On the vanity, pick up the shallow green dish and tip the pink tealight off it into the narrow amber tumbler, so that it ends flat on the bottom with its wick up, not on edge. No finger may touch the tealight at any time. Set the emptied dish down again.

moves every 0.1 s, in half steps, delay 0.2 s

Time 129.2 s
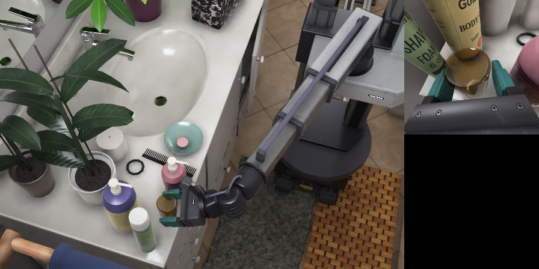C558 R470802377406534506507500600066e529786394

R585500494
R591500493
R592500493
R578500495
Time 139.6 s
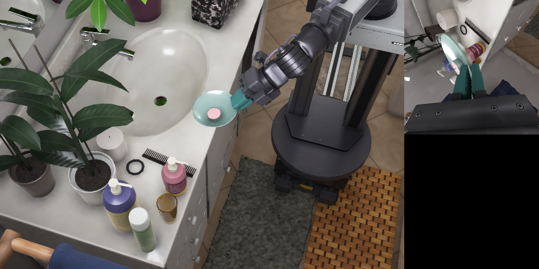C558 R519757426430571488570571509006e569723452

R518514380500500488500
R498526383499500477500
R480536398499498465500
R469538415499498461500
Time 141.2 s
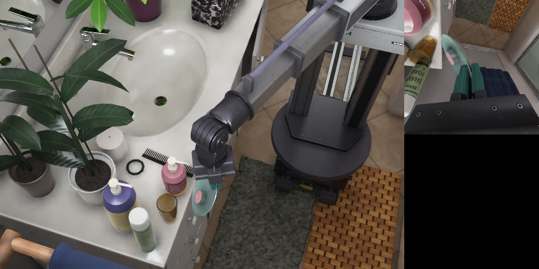C558 R500771380516598488598485509006e511723404

R491496500500500491500
hold
hold
R500500500500500500500
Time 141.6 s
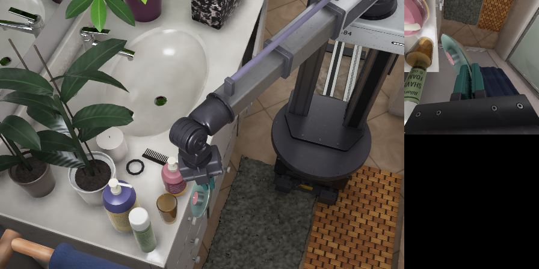C558 R498770380522597488597479509006e505723403

R500498500
R500494500
hold
hold
hold
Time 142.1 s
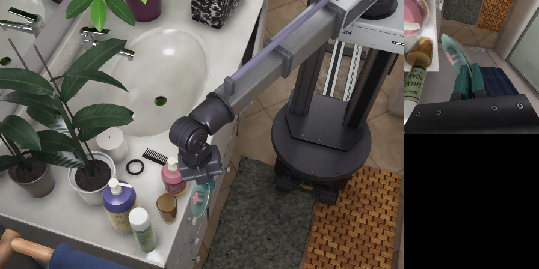C558 R498769380522597488597479509006e505722403

R488500498501502498500
R477498496505502496500
R469498494506502494500
R469498494506502494500
R475498496
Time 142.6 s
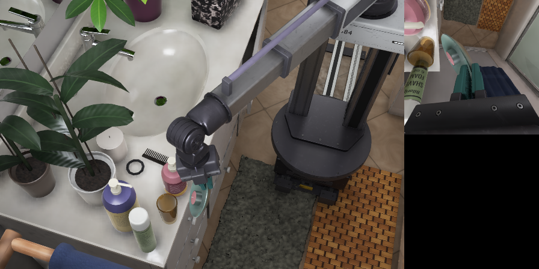C558 R495769379524597490597476508006e501722401

R483500498503500499500
hold
hold
hold
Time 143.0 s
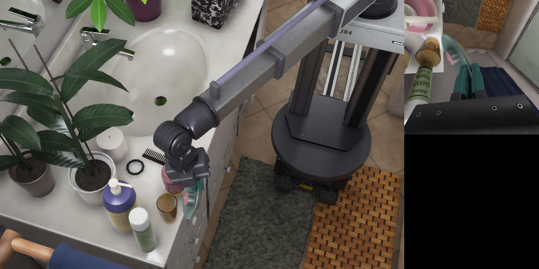C558 R491769378526596492597475507006e496722400

R487492500502502483500
R476484498505502471500
hold
R494498499501500494500
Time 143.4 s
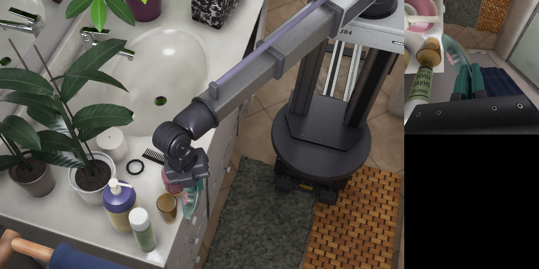C558 R490768378531595493595469506006e491722399

R506502501500500504500
hold
R497500501500500500500
hold
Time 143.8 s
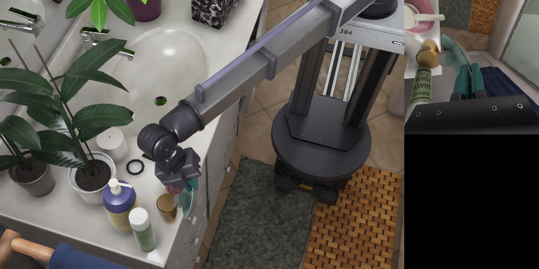C558 R489768378536593494593464506006e489722398

hold
R500498500
hold
hold
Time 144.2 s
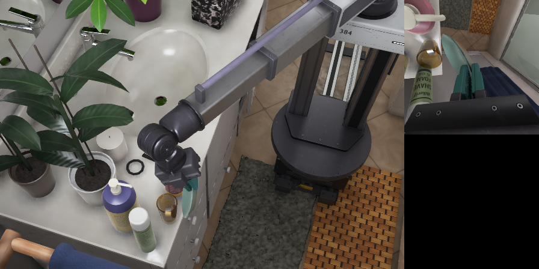C558 R488767378537593494593464506006e489722398

hold
R504504500500500504500
R512506502500500512500
R530512507501500523500
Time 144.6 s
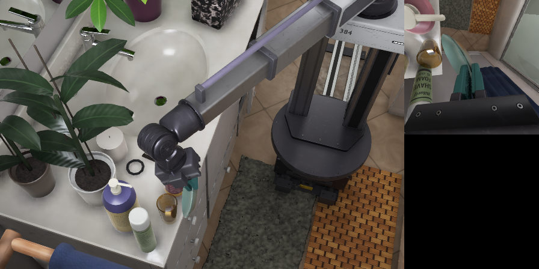C558 R489768378535593494594465506006e489722398

R549514515502500530500
R564514524500500537500
R571512529501500539500
R574506536500498541500
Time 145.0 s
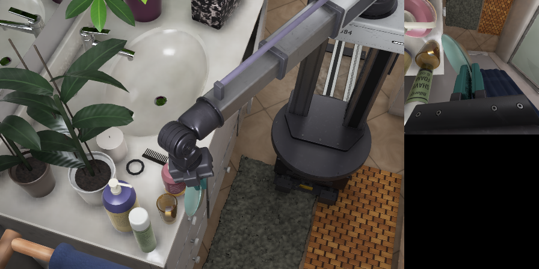C558 R496770381518598494598482505006e505722401

R573502542500498541500
R572496548500498541500
R570492556500498541500
R562488561499498540500
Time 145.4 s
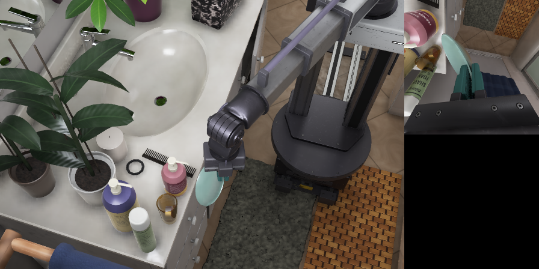C558 R510771389491599495599510506006e531722410

R558482566499498540500
R548478572498498542500
R539474578498498542500
R526470585499498540500
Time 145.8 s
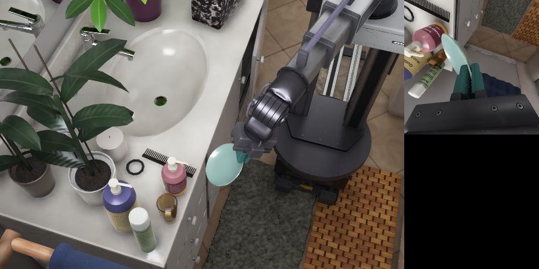C558 R521767401464593493593536507006e553722425

R514466592499498540500
R492462598499498540500
R472460601497498539500
R449464598498498533500
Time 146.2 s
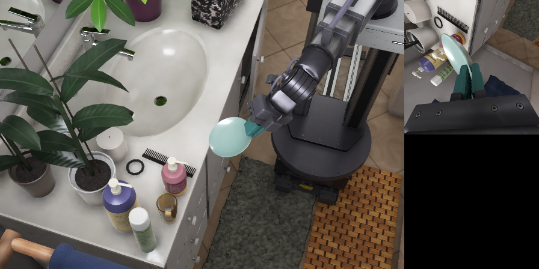C558 R524761418441580491580560508006e567722443

R431470588499496527500
R411480575499496518500
R398488561
R400496541
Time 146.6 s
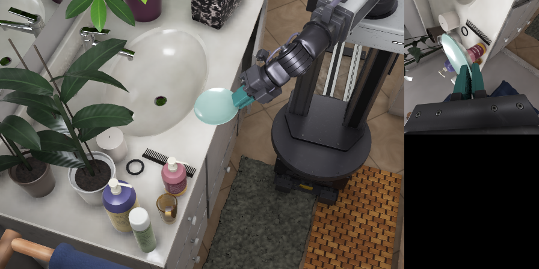C558 R510755437427568488567574509006e565722460

R409498525
R431498514500500500500
R453498506
R477500501
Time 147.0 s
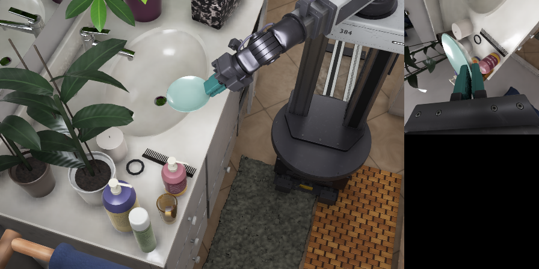C558 R494755442427567488567574509006e551722463

R491500500
hold
hold
hold
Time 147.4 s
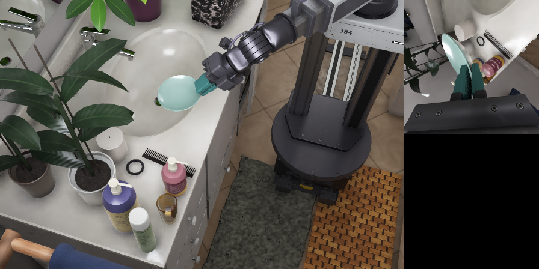C558 R492755442427567488567574509006e548722463

R498502499
R500510500e502512501
R500520500501498503500e502522501
R500532500e502534501
R500542500e500544500
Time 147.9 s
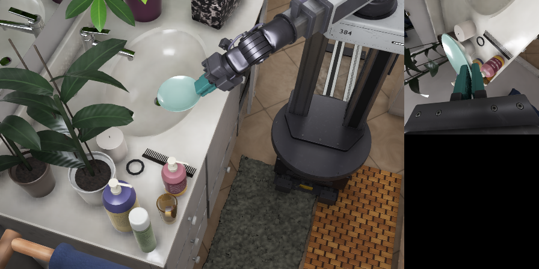C558 R492757442427567488566574510006e548724463

R500554500e498548499
R500562500e494550499
R500564500e494550499
R500560500e496550498
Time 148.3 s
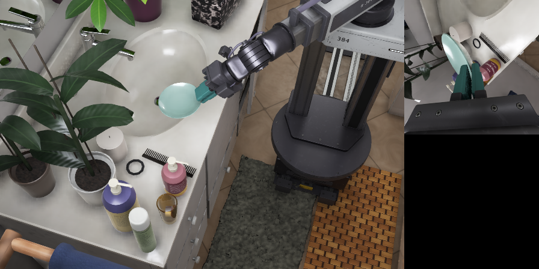C558 R492767442428568488567573510006e548733463

R500560500e498550499
R500558500e500550500
R500558500e500550500
R500556500e500550500
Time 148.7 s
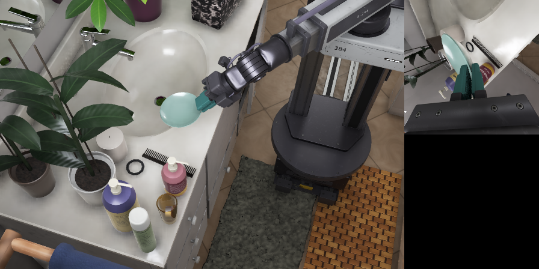C558 R492776442428568488568573510006e547743463

R500560500e498550499
R500560500e500550500
R502558501e500550500
R502558501e500550500
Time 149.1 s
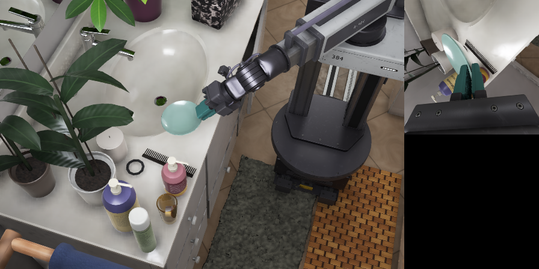C558 R492787442428568488568573510006e547753463

R500556500e500550500
R500558500e498550499
R500556500e500550500
R500558500e500550500
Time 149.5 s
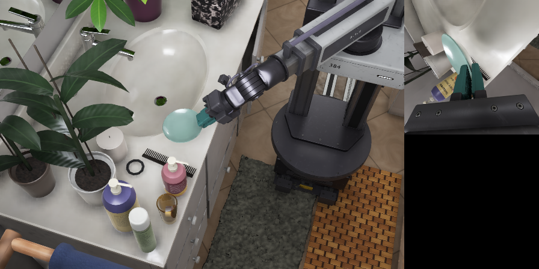C558 R492796442428568488567573510006e547763463

R500558500e498550499
R500554500e500550500
R500546500e504550500
R500532500e504538500
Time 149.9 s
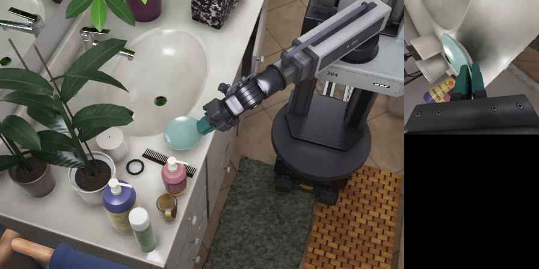C558 R492807442428568488567574510006e547773463

R500518500e502520501
Re500504500
hold
R500500500
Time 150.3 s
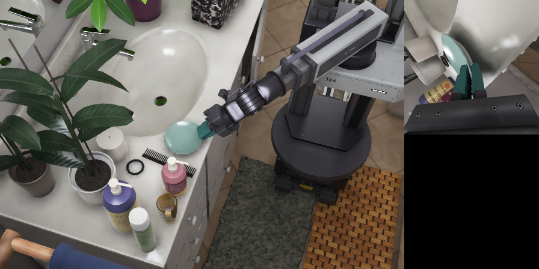C558 R492810442426566487566575510006e548778463

hold
hold
R500500500499502497522
hold
R500500500500500500500
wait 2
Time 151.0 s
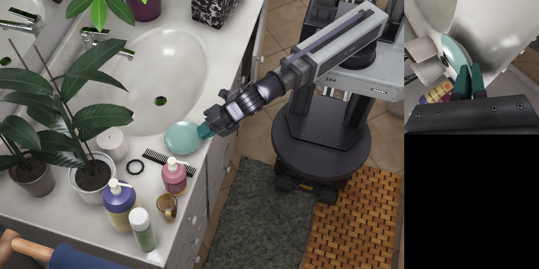C558 R492810442427567488566574509019e548778463

hold
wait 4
R503500499
R507500499
R514500499
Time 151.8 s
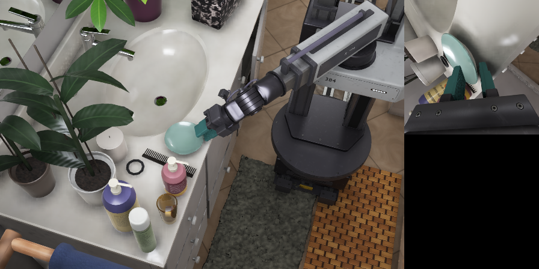C558 R492810442427567488566574510028e548778463

R523500496
R533500493
R546500491
R555500491
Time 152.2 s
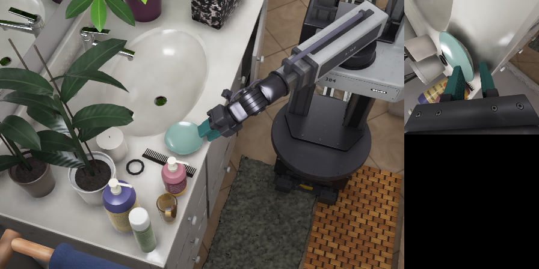C558 R496810441426567488566575510028e552778463

R558500490
R553500490
R539502492
R523502496
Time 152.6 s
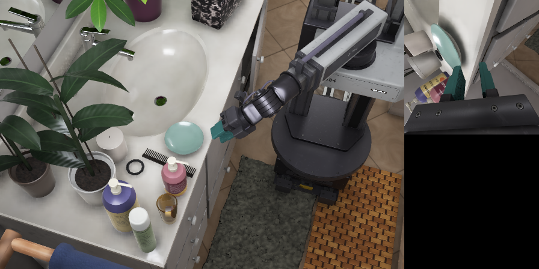C558 R508810439426566488566575510028e561778463

hold
R503500499
hold
hold
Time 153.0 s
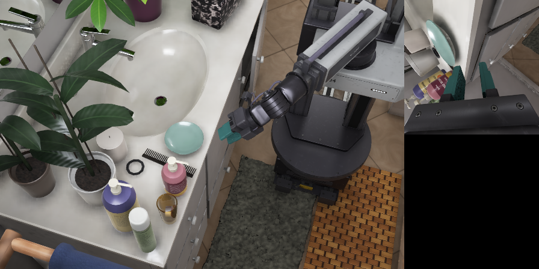C558 R510810439427567488566574510028e563778463

R495500493506496501538
R488498480514492503500
R476494460527484508500
R466490441541476513500
R459486421553470515500
R455482407561466517500
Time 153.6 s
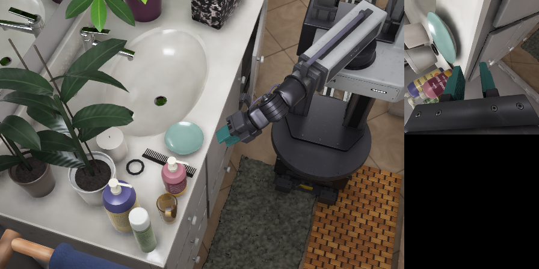C558 R507810434425565490562575523038e560778455

R458478397565464519500
R459474391568464521500
R466470388568466521500
R470468383566468520500
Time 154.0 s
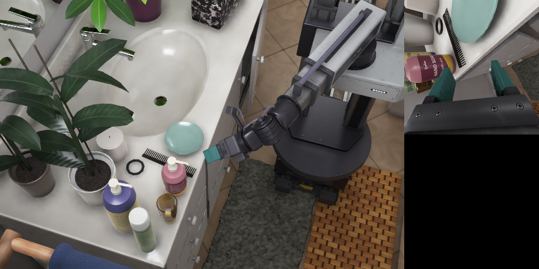C558 R499806416419558498544563564066e553778434

R477466380566470520500
R481464380564474521500
R488466393557478520500
R493470408548482517500
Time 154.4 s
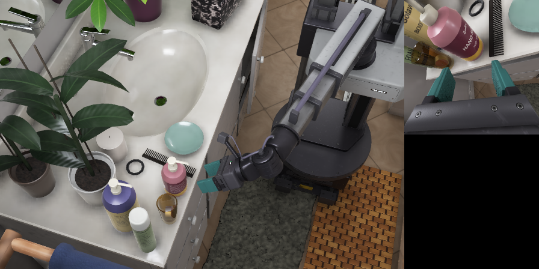C558 R493799391410544505518526595066e550778410

R498478433534488512500
R499484456521492507500
R500492479511496504500
hold
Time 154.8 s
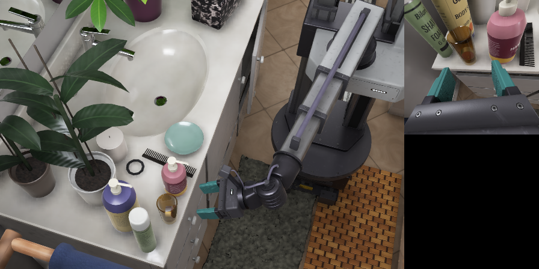C558 R492795377407536507508503600066e550778395

hold
R500500500
hold
R500504500
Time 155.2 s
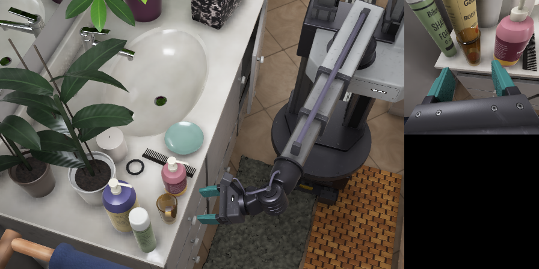C558 R492794375406534507507500600066e550778394

R500518500e502518501
R500534500e500534500
R500544500e500542500
R500538500e500538500
R500522500e500522500
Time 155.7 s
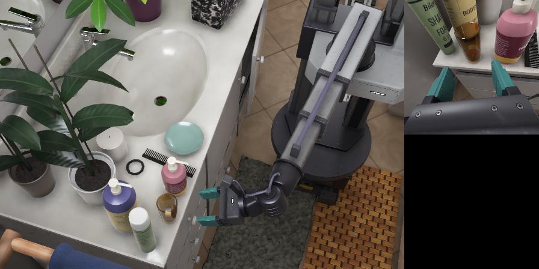C558 R492800375406534507507500600066e550783394

hold
hold
hold
hold
R486500501
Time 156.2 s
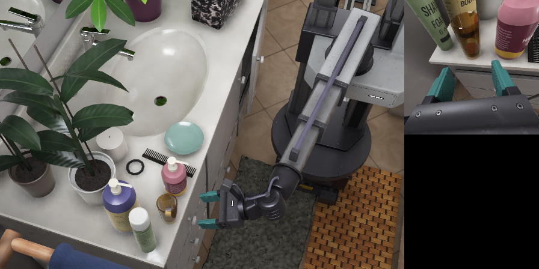C558 R492802375406534507507500600066e550786394

R467500502
R445500504
R431500506
R421500507
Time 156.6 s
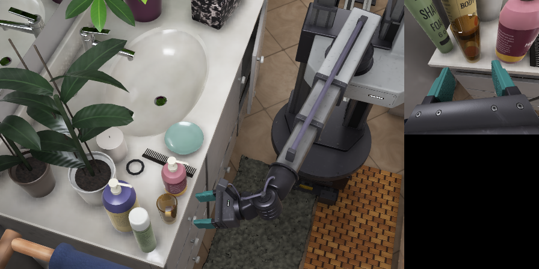C558 R487802376406534507507500600066e545786394

R419500506
R426500505
R436500504
R452500504
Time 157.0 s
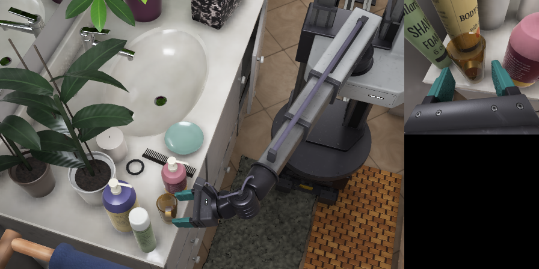C558 R472802377406534507507500600066e532786394

R471500503
R486500501
hold
hold
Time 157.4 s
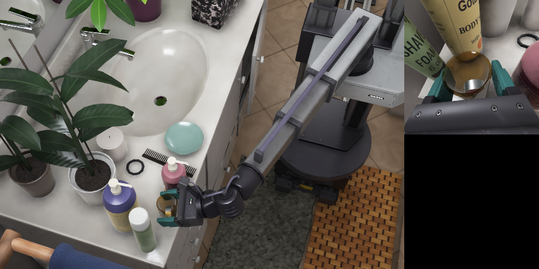C558 R465802377406534507507500600066e525786394

hold
R502500501500500500494
hold
R500500500
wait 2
R500500500500500500494
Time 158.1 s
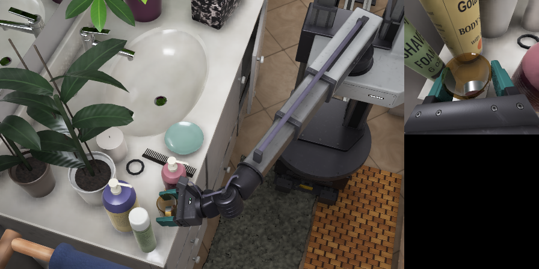C558 R465802377406534507507500600060e525786394

hold
R500500500500500500494
hold
hold
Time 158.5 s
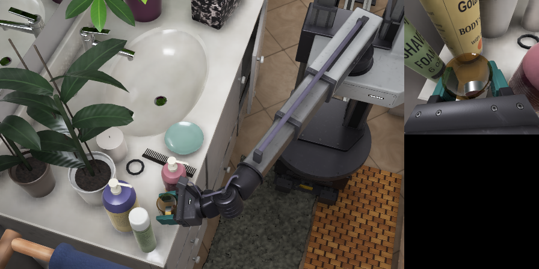C558 R465802377406534507507500600053e525786394

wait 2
R500496500
R500486500e500486500
R500470500e500470500
R500452500e502458501
R500440500e503450499
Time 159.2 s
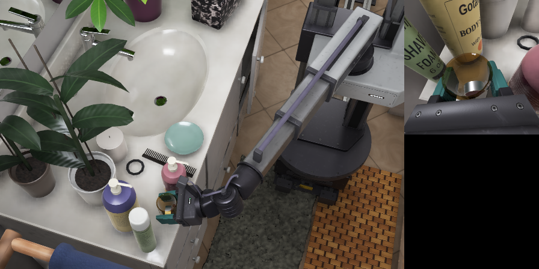C558 R465799377406534507507500600053e525783394

R500436500e504448500
R502438501e503450499
R500442500499500497500e502450501
R500442500e502450501
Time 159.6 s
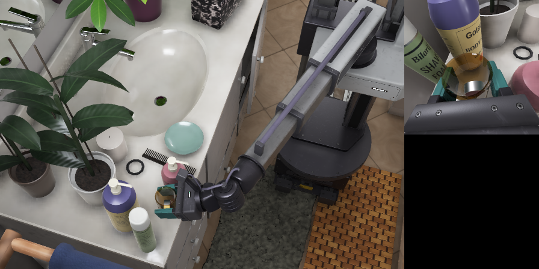C558 R465789377406533507507500600053e526773394

R500442500e500450500
R500444500e502450501
R500450500e500450500
R500462500e498456499
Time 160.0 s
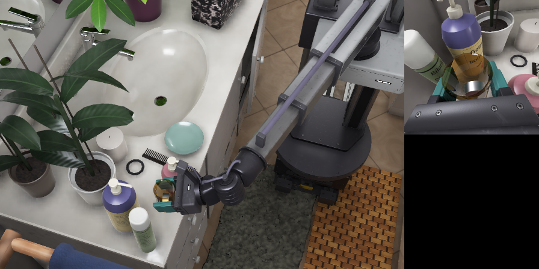C558 R465778377406533507507500600053e526763394

hold
hold
hold
hold
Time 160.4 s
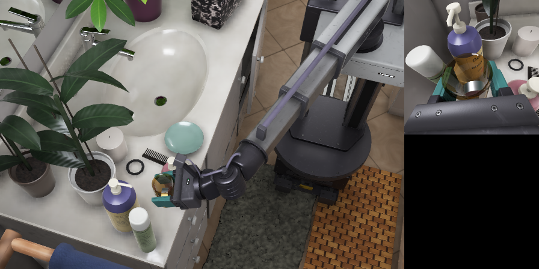C558 R465774377406534507507500600053e526758394

hold
R522500498
R546500495
R578500495
R596500495
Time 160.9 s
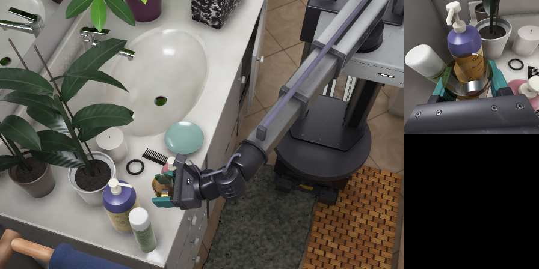C558 R467775377406534507507500600053e529758394

R606504503499502497500
R598510512497506494500
R572526523491512484500
R547540530486518476500
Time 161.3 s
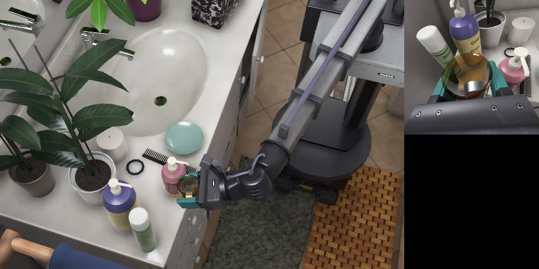C558 R487775377407536508508501600053e545758395

R529548539484522471500
R523550545483524468500
R522550548483524468500
R520548547483522468500
